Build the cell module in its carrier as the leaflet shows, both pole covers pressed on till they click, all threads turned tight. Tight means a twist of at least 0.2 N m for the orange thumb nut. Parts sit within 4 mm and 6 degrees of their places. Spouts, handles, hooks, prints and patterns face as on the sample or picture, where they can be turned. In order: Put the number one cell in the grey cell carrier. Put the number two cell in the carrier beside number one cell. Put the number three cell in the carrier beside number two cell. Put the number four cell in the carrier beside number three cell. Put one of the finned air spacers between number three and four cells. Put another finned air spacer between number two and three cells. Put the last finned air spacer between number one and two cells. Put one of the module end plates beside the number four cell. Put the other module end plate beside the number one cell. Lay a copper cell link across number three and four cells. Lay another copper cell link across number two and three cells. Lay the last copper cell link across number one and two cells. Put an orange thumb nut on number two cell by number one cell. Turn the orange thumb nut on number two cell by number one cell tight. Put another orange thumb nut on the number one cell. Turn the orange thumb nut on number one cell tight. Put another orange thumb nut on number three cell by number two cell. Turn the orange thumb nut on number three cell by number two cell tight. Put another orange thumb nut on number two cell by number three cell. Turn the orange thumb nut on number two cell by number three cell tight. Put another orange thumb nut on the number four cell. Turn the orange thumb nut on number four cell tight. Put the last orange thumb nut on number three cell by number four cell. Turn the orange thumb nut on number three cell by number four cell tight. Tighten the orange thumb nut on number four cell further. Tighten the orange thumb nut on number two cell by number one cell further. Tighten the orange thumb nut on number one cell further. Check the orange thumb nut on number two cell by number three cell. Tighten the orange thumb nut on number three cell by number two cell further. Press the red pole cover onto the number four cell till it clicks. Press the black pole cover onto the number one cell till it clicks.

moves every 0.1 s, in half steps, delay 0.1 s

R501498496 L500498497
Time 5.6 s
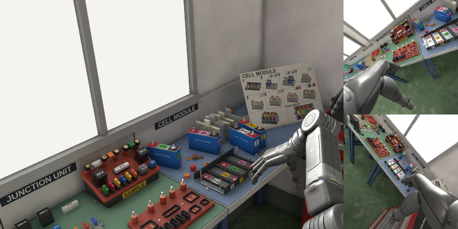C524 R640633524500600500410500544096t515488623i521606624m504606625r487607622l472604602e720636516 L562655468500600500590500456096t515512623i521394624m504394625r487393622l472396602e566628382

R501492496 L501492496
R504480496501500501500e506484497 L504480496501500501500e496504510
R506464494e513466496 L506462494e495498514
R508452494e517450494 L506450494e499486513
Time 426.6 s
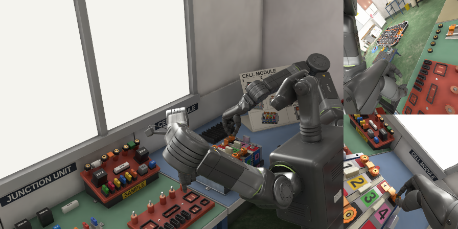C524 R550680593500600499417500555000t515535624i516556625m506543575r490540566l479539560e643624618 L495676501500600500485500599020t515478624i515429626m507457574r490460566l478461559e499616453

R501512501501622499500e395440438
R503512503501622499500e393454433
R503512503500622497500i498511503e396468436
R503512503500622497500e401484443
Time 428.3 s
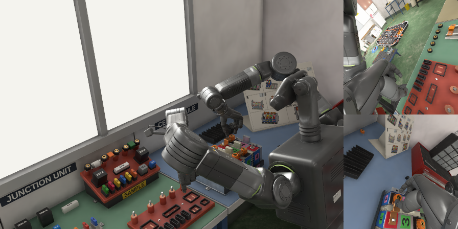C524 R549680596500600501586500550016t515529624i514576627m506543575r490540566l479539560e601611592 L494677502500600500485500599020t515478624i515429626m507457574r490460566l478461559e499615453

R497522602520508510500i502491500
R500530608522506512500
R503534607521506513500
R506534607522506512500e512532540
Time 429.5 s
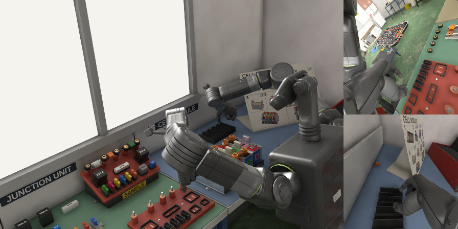C524 R551694659483591538591500540022t515521624i515573626m506543575r490540566l479539560e609631614 L494677501500600500485500599020t515478624i515429626m507457574r490460566l478461559e499615453

R528516606515502508500e522558533
R530510605515500508500e523554529
R531512598513500506500e515548522
R530508592512502505500
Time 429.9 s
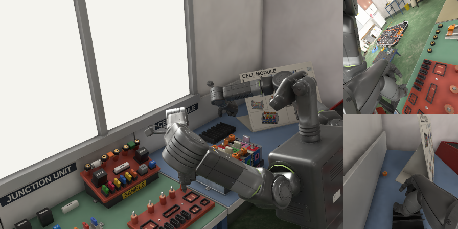C524 R556698681480586547592500539022t515521624i515573626m506543575r490540566l479539560e614643621 L495677502500600500485500599020t515478624i515429626m507457574r490460566l478461559e499616453

R530510581510500504500
R528506574507500504500
R527506565506500503500
R526504561506500503500
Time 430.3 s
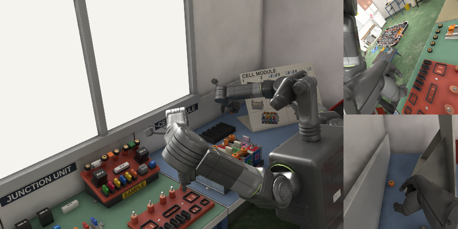C524 R561700699478582552592500539022t515521624i515573626m506543575r490540566l479539560e615649624 L495677502500600500485500599020t515478624i515429626m507457574r490460566l478461559e499616453

R525506552
R522504547
R519504539501500501500
R516504530
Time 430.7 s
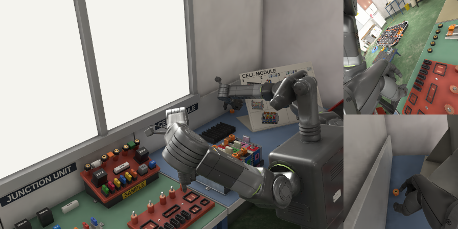C524 R566701710477581554592500539022t515521624i515573626m506543575r490540566l479539560e614654624 L495676502500600500485500599020t515478624i515429626m507457574r490460566l478461559e499616453

R512502519
hold
hold
hold
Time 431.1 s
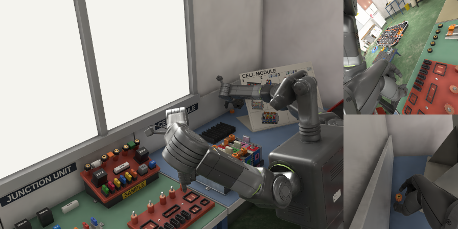C524 R568702715477581554592500539022t515521624i515573626m506543575r490540566l479539560e612656624 L495677502500600500485500599020t515478624i515429626m507457574r490460566l478461559e499616453

R507508504
R512520511
R515530513
R510530509
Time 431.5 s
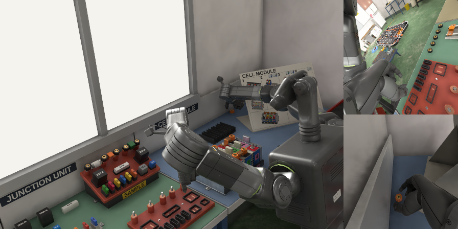C524 R569704716477581555592500539022t515521624i515573626m506543575r490540566l479539560e612658624 L495677502500600500485500599020t515478624i515429626m507457574r490460566l478461559e499616453

R507528504
R503522500
R503514497
hold
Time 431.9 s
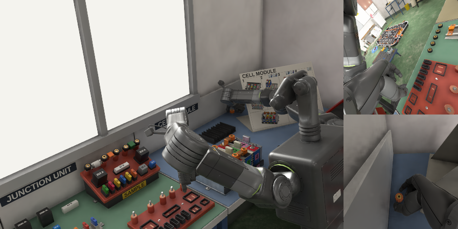C524 R571710718477581555592500539022t515521624i515573626m506543575r490540566l479539560e612662624 L495677502500600500485500599020t515478624i515429626m507457574r490460566l478461559e499616453

hold
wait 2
Rt500502500i500496499
Rt500507500i500490499
Rt500511500i500488500
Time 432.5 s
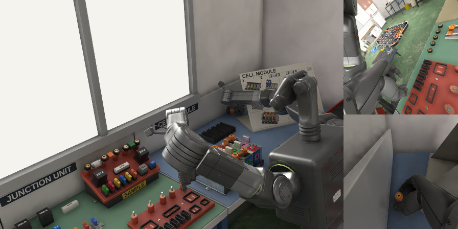C524 R571711718477581555592500539021t515521624i515572626m506543575r490540566l479539560e612662625 L495677502500600500485500599020t515478624i515429626m507457574r490460566l478461559e499616453

Rt500501500i500499500
Rt500505499i500496499m500500498r500500499l500500499
Rt501509497i501491497m500500497r500500497l501500497
Rt501512497i501489497m500500497
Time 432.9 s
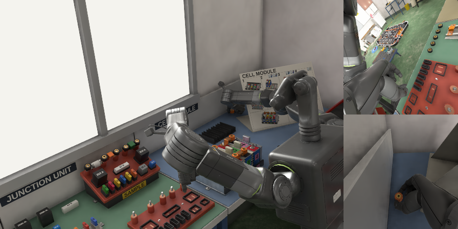C524 R571711718477581555592500539013t515527624i515565625m506543574r490540566l479539560e612662625 L495677502500600500485500599020t515478624i515429626m507457574r490460566l478461559e499616453

Rm500500497r500500497l501500497
Rt501512497i502488496m500500497r500500497l501500497
Rm500500497
Ri502488497m500500497r500500497l500500498
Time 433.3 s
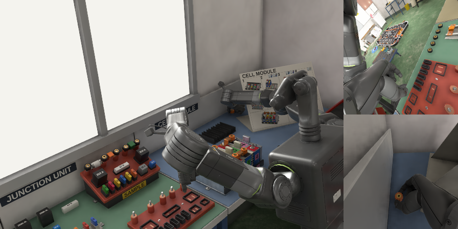C524 R571711718477581555592500539010t515529624i515564625m506544570r490540562l479539556e612662625 L495677502500600500485500599020t515478624i515429626m507457574r490460566l478461559e499616453

hold
R500490494m500500497r500501497l500500498e494490497
R494480486500498500500
R485472475501492501500m500500497r500501498l500501498
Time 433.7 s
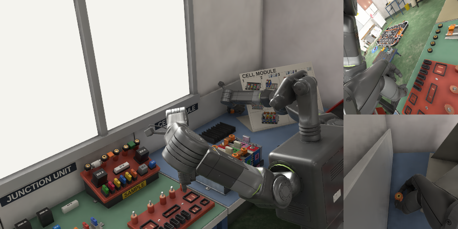C524 R571711718477581554592500539010t515528624i516564625m506544567r490540559l479539554e612661624 L495677502500600500485500599020t515478624i515429626m507457574r490460566l478461559e499615453

R477478466500486500500
R472482459500478500500e539478511
R465484452500472500500m500501498r500501499l500501499e542482511
R463480448500468500500
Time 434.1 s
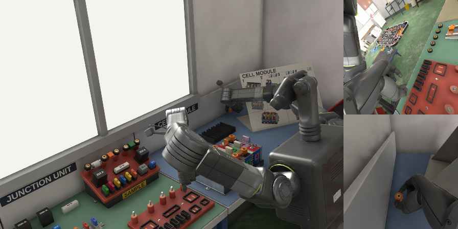C524 R566707711472580552588500547010t515528624i516564625m506544564r490541557l478540552e617655626 L495677502500600500485500599020t515478624i515429626m507457574r490460566l478461559e499615453

R459480444500464500500
R459480441500460500500r500502499l500501500
R463482440500458500500
R466480439500458500500
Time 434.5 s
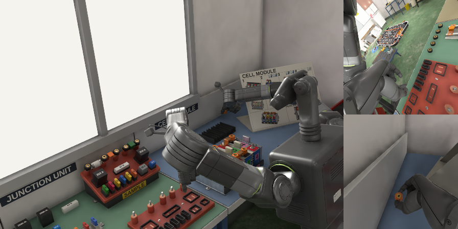C524 R557703700460580544574500567011t515528624i516564625m506545562r490542556l478541551e627651627 L495677502500600500485500599020t515478624i515429626m507457574r490460566l478461559e499615453

R466480439499458501500e534480501
R467478441499460501500
R471480439500460500500
R474480439500458500500
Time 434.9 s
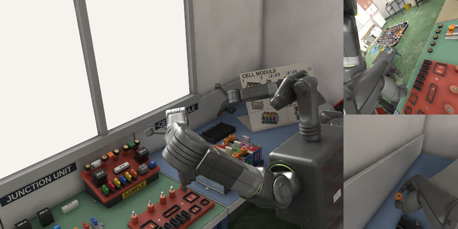C524 R550700688449580531552500585011t515528624i516564625m506545562r490543556l478542551e635647627 L495677502500600500485500599020t515478624i515429626m507457574r490460566l478461559e499616453

R477480442500458500500
R477478442499458501500e530488500
R477478439499460501500
R480478439500460500500
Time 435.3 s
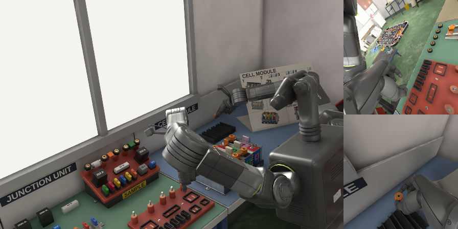C524 R544696675443580516526500597011t515528624i516564625m506545562r490543556l478542551e642646627 L495676502500600500485500599020t515478624i515429626m507457574r490460566l478461559e499615453

R482478436500458500500
R484478437500458500500
R485478436500458500500
R487478434499458501500e520494496
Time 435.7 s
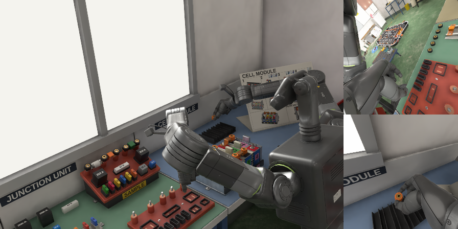C524 R540692662441581499498500600011t515528624i516564625m506545562r490543556l478542551e647645627 L495677502500600500485500599020t515478624i515429626m507457574r490460566l478461559e499615453

R488476433499458501500e518488495
R489478431500460500500e517494496
R491476430500458500500e514494496
R492480431500458500500
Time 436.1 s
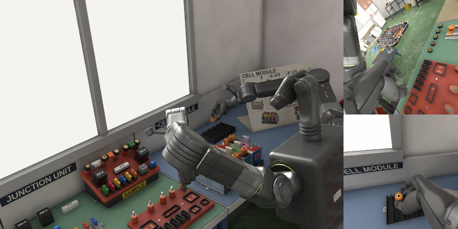C524 R537688648443580482469500595011t515528624i516564625m506545562r490543556l478542551e651643626 L495676502500600500485500599020t515478624i515429626m507457574r490460566l478461559e499615453

R493474430499458501500
R495478425500460500500
R497478422500460500500
R499480421500458500500
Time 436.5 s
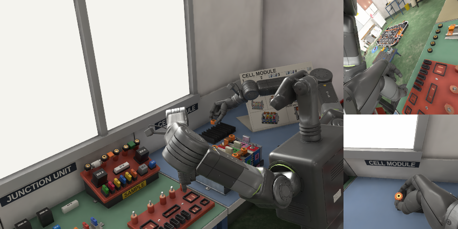C524 R536684634451580467444500583011t515528624i516564625m506545562r490543556l478542551e653643626 L495677502500600500485500599020t515478624i515429626m507457574r490460566l478461559e499615453

R500478419500458500500
R501478418500458500500
R501478415500458500500
R505482413499458501500e490502502
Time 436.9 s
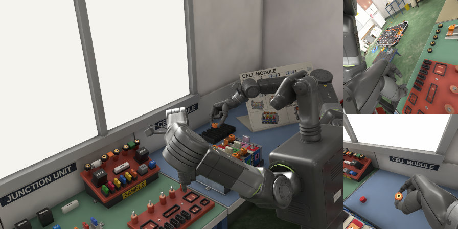C524 R536680617462581454423500563011t515528624i516564625m506545562r490543556l478542551e652644626 L495677502500600500485500599020t515478624i515429626m507457574r490460566l478461559e499615453

R507484409500458500500
R509486406500458500500
R510492402500460500500
R512502412497464500500
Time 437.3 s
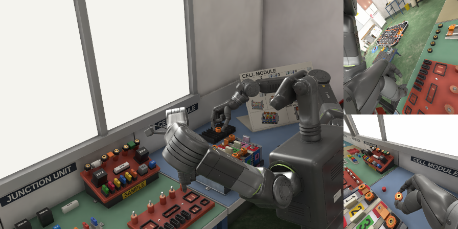C524 R537677599477581446408500539011t515528624i516564625m506545562r490543556l478542551e649644626 L495677502500600500485500599020t515478624i515429626m507457574r490460566l478461559e499615453

R511514434499474499500
R507518463500486500500
hold
R503502494499498501500
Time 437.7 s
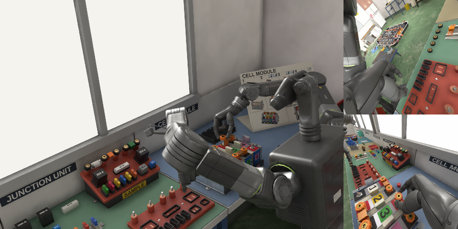C524 R539679585488580442402500521011t515528624i516564625m506545562r490543556l478542551e646647627 L495677502500600500485500599020t515478624i515429626m507457574r490460566l478461559e499615453

R503498500
hold
R501498501
R503506500
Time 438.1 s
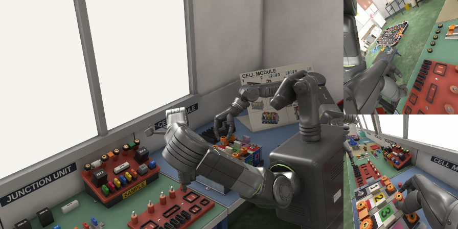C524 R540680585488580441402500520011t515528624i516564625m506545562r490543556l478542551e646647628 L495677502500600500485500599020t515478624i515429626m507457574r490460566l478461559e499615453

R504512498
R504516498t502512497
R501514499
R501508499
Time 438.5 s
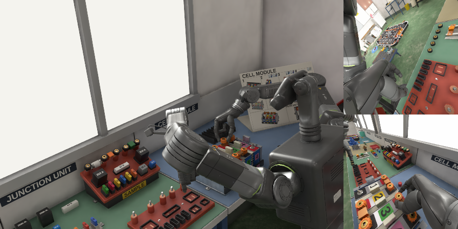C524 R540682584488580441402500520011t515529624i516564625m506545562r490543556l478542551e646648628 L495677502500600500485500599020t515478624i515429626m507457574r490460566l478461559e499615453

hold
hold
R504500498501516499500e510476495
R506500497501530499500
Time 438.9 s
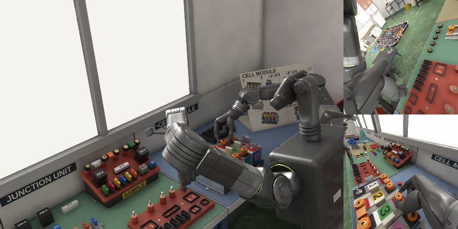C524 R540683585488580441402500520011t515529624i516564625m506545562r490543556l478542551e646649628 L495677502500600500485500599020t515478624i515429626m507457574r490460566l478461559e499615453

R507498495501538499500
R506500497500540500500
R506500497500540500500e509456484
R507500495500538500500
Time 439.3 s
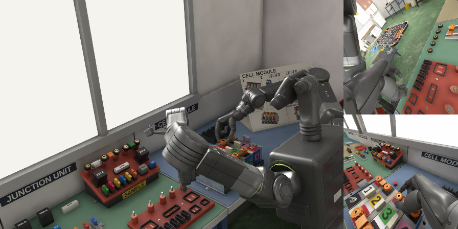C524 R540683584475580446409500542010t515529624i516564625m506545562r490543556l478542551e649641626 L495677502500600500485500599020t515478624i515429626m507457574r490460566l478461559e499615453

R505498494500538500500
R505498494500540500500
R504500496500540500500
R504498496500540500500e474478493
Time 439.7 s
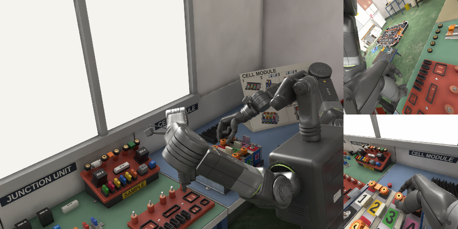C524 R540683584462580454424500564010t515529624i516564625m506545562r490543556l478542551e649635623 L495677502500600500485500599020t515478624i515429626m507457574r490460566l478461559e499615453

R503498494500540500500t503511498i501487496
R503498494500540500500
R503498494500538500500
R503498494500538500500
